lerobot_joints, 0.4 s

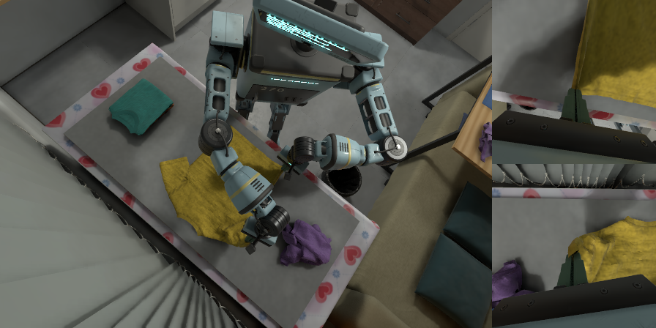R joints 110 7 -97 51 77 -85 70, 665 -120 108, 24 -21 -95, -43 -90 9, 2. L joints 103 21 -91 114 -97 88 -125, 378 33 70, 3 -2 -100, -62 -78 0, 1. Torso joints 473. Base. Camera 684 -285 1086, -29 14 -95, -1 99 16
{"right_j1.pos": 109.9, "right_j2.pos": 7.5, "right_j3.pos": -97.0, "right_j4.pos": 51.3, "right_j5.pos": 77.4, "right_j6.pos": -84.7, "right_j7.pos": 69.8, "right_grip.pos": 2, "left_j1.pos": 103.0, "left_j2.pos": 21.4, "left_j3.pos": -91.5, "left_j4.pos": 114.4, "left_j5.pos": -97.1, "left_j6.pos": 87.8, "left_j7.pos": -125.4, "left_grip.pos": 1, "t1.pos": 472.6, "forward.pos": 0.0, "left.pos": 0.0, "turn_left.pos": 0.0}

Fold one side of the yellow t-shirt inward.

{"right_j1.pos": 108.0, "right_j2.pos": 3.2, "right_j3.pos": -99.6, "right_j4.pos": 45.1, "right_j5.pos": 77.1, "right_j6.pos": -80.9, "right_j7.pos": 66.9, "right_grip.pos": 0, "left_j1.pos": 101.7, "left_j2.pos": 22.6, "left_j3.pos": -92.7, "left_j4.pos": 113.9, "left_j5.pos": -98.8, "left_j6.pos": 86.6, "left_j7.pos": -126.9, "left_grip.pos": 0, "t1.pos": 472.7, "forward.pos": 0.0, "left.pos": -0.1, "turn_left.pos": 0.0}
